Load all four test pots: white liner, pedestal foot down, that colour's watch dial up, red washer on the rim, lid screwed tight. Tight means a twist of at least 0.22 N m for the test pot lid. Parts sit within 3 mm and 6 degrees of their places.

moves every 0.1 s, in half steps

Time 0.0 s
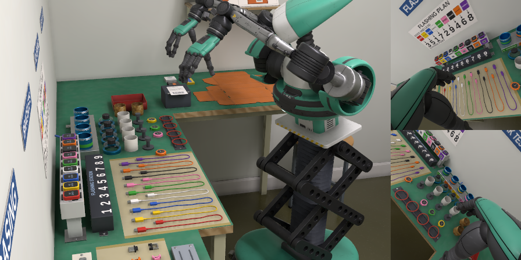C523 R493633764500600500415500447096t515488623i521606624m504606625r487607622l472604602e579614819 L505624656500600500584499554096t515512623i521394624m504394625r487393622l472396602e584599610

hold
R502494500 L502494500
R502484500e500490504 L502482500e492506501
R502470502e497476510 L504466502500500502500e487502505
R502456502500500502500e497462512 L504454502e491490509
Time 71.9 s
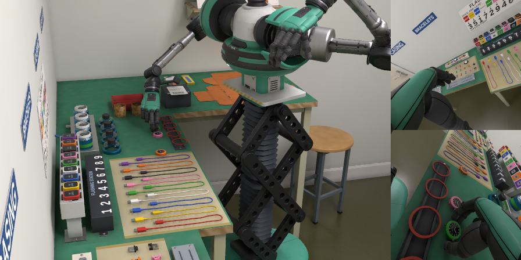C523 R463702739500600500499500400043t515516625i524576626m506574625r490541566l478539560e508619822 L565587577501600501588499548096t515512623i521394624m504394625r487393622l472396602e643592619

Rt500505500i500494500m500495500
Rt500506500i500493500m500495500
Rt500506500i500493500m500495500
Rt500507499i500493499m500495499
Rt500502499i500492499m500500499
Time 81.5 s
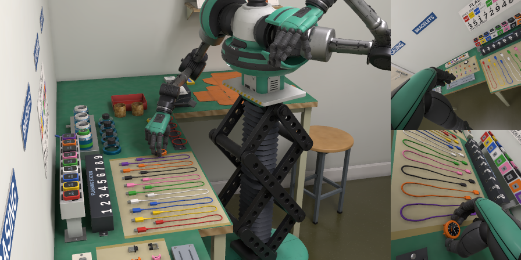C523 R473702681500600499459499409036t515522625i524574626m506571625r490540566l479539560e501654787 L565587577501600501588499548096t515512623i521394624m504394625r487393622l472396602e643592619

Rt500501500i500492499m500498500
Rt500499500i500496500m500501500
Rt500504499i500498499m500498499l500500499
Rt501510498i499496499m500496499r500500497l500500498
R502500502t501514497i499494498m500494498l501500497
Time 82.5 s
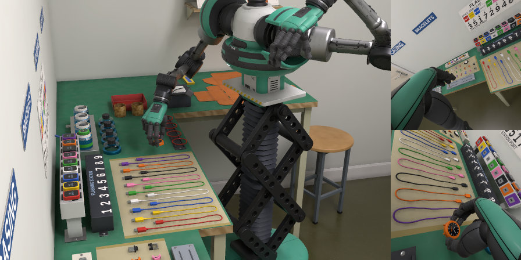C523 R470693682500600500460500408032t515523624i524570625m506570625r490540561l479540555e496651787 L565587577501600501588499548096t515512623i521394624m504394625r487393622l472396602e643592619

R415446522500494498500
R403460525500494498500r500501497l500501498
R397468526
R397474526500496500500
R397478528500496500500r499501499l500501499
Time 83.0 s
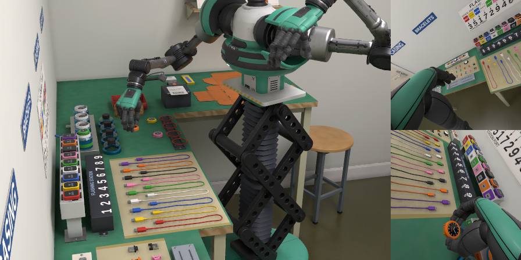C523 R444680689501600500465500406032t515523624i524570625m506570625r490541557l479541552e485643788 L565587577501600501588499548096t515512623i521394624m504394625r487393622l472396602e643592619

R397482528500494500500
R395486528500496502500
R395490526500496502500m500494498r500501499l500501499
R397492526500496500500
R397494526500494500500
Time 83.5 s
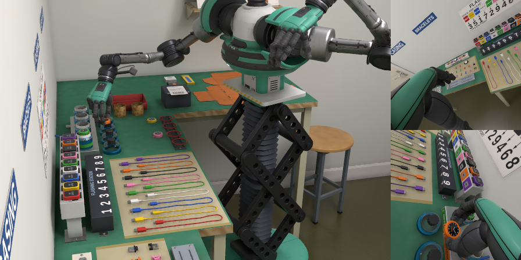C523 R417677696501600500469500405032t515523624i524570625m506569625r490542556l478542551e477638782 L565587577501600501588499548096t515512623i521394624m504394625r487393622l472396602e643592619

R399500526
R415506522500496502500
R438510516
R465508511
hold
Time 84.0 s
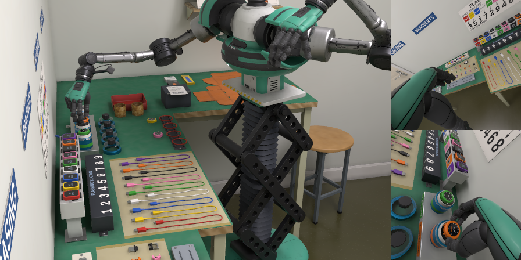C523 R398679701501600500472500404032t515523624i524570625m506569625r490543556l478542551e470634772 L564587577501600501588499548096t515512623i521394624m504394625r487393622l472396602e643592619

hold
hold
hold
R500502498500490500500
R500506498500484500500
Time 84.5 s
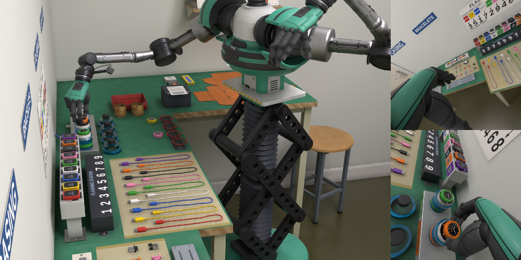C523 R398679701500600500472500404032t515523624i524570625m506569625r490543556l478542551e470634772 L565587577501600501588499548096t515512623i521394624m504394625r487393622l472396602e643592619

R500506498500486500500
R500508500
R500508500
R500508500
R500506500
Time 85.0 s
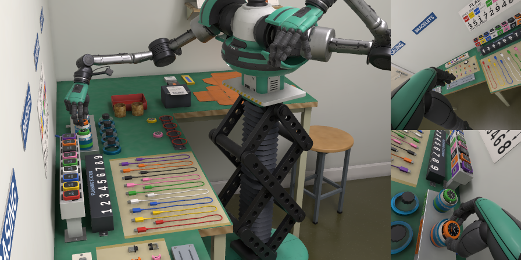C523 R398681701500600500480500402032t515523624i524570625m506569625r490543556l478542551e470634770 L565587577501600501588499548096t515512623i521394624m504394625r487393622l472396602e643592619

hold
hold
Rt501506499i500497499m500498499
R500502500502498500500t500501500i500501500m500500501
Rt500499500m500501500
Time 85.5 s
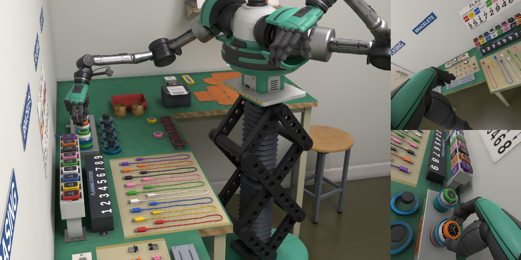C523 R398681700500600500480500402033t515522624i524571625m506569625r490543556l478542551e470634770 L565587577501600501588499548096t515512623i521394624m504394625r487393622l472396602e643592619

R500498500500502500500t500499500i500502500m500502500
R500482500500512498500t500498500i500502500m500503500
R500462498500524500500t500498500i500503500m500504500
R503464490500532500500t500492500i500508500m500508500r500500503l501498502
R506480478500536500500t500491500i500509500m500510501r500499504l500499502
